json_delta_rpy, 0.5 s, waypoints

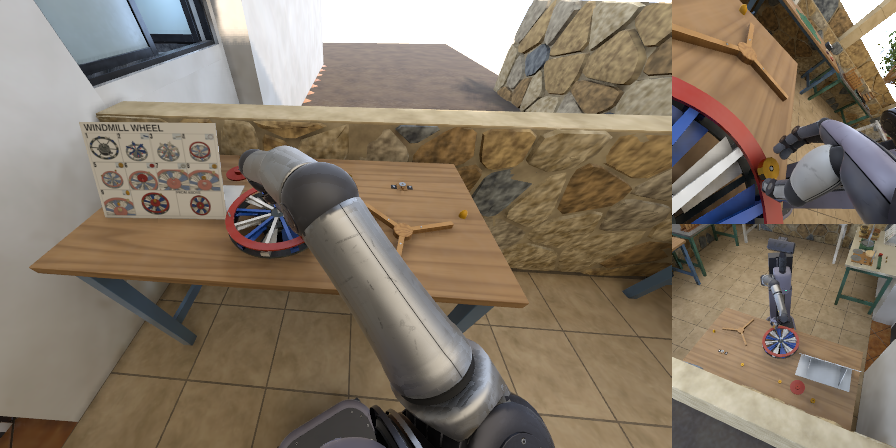R 522 -136 101, 0 0 -100, -78 -63 0, 29, tips 8 18 104, 19 59 105, 7 60 105, -8 36 48. Base. Head -26 46. Camera 125 -36 539, 63 -30 -72, -43 -90 0

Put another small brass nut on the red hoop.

{"arm": {"position": {"x": 0.0, "y": 0.8, "z": 3.6}, "rotation": {"roll": 0.2, "pitch": -0.2, "yaw": 62.7}, "grip": 0.61, "thumb": {"thumb_x": 4.0, "thumb_y": -9.0, "thumb_z": 0.0}, "index": {"index_x": 1.0, "index_y": 10.7, "index_z": 0.1}, "middle": {"middle_x": -1.2, "middle_y": 9.0, "middle_z": -0.1}, "ring": {"ring_x": 0.0, "ring_y": -1.8, "ring_z": 7.3}}, "base": {"forward": -0.1, "left": 0.0, "turn_left": 0.0}, "head": {"pan": 0.1, "tilt": 0.0}}
